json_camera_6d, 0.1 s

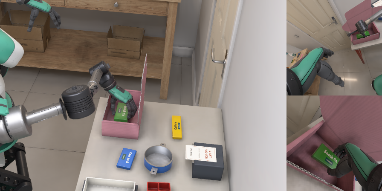R -88 75 1819, -8 89 44, 99 10 -3, 53, tips 15 12 124, 21 80 126, 4 80 125, -12 79 121, -28 76 109. L -411 -281 1775, -6 80 60, -94 16 -30, 96, tips 15 12 123, 21 -106 124, 4 -106 125, -13 -107 122, -28 -104 102. Base. Camera 2095, 6 -79 -61
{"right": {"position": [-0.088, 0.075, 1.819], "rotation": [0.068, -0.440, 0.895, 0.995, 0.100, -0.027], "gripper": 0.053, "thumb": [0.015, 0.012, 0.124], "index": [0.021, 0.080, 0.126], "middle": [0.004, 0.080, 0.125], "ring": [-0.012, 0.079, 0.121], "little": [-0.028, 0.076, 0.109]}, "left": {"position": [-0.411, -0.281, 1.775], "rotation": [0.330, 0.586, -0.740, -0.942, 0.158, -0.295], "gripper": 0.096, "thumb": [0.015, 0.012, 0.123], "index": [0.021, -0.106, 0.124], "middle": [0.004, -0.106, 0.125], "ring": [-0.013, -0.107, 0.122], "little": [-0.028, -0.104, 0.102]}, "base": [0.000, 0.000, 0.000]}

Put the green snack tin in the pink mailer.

{"right": {"position": [-0.089, 0.090, 1.831], "rotation": [0.069, -0.444, 0.894, 0.995, 0.099, -0.027], "gripper": 0.039, "thumb": [0.016, 0.030, 0.122], "index": [0.021, 0.069, 0.124], "middle": [0.004, 0.074, 0.124], "ring": [-0.013, 0.077, 0.121], "little": [-0.028, 0.075, 0.109]}, "left": {"position": [-0.411, -0.281, 1.775], "rotation": [0.330, 0.586, -0.740, -0.942, 0.158, -0.295], "gripper": 0.096, "thumb": [0.015, 0.012, 0.123], "index": [0.021, -0.106, 0.124], "middle": [0.004, -0.106, 0.125], "ring": [-0.013, -0.107, 0.122], "little": [-0.028, -0.104, 0.102]}, "base": [0.000, 0.000, 0.000]}
